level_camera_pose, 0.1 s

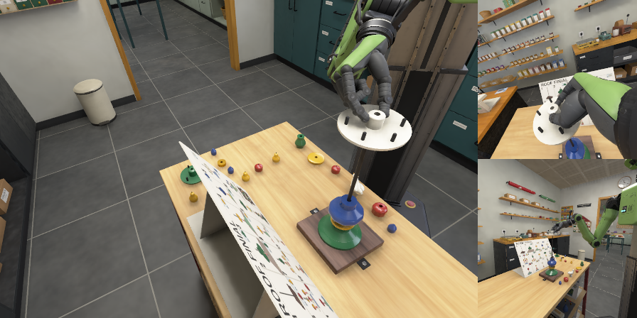R 203 263 384, 19 64 -74, -97 0 -25, 9, tips 16 29 124, 15 62 125, 7 45 63, -10 43 55. Camera 1403, -5 67 74, 100 8 0
R551566346519564426403500475009t500500500i500500500m500500500r500500500

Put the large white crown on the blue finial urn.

R551566346519563425403500475000t502519494i504481493
